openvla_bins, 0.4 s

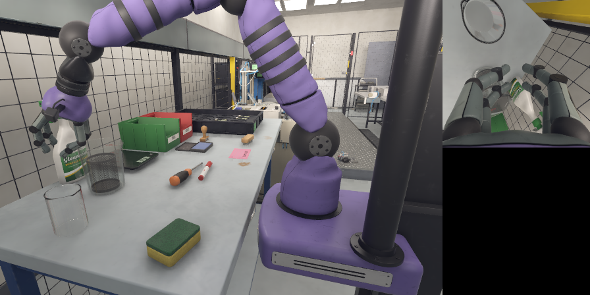R -381 -3 573, -45 79 41, -88 -33 -33, 19, tips 18 -17 147, 18 18 147, -18 18 147, -18 -18 146. Camera 339, -2 -95 -30

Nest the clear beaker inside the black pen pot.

124 154 104 130 117 105 39 128 128 128 128 128 128 128 128 128 128 128 128
